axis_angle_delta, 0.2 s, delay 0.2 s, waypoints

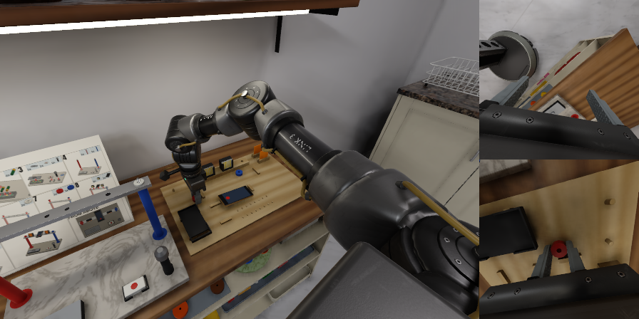R 633 -261 23, -1 0 -100, 99 -12 -1, 27. L 354 411 235, 0 0 -100, 89 46 0, 110. Base. Head -38 38. Camera 118 -53 620, 61 -49 -62, -62 -78 0

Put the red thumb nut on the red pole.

right position: -0.6 0.4 4.4; rotation: 0.77 -0.64 -0.06 0.5; gripper: 2.1
left position: 0.0 0.0 0.0
base: 0.0 0.0 0.0
head: -0.3 0.1
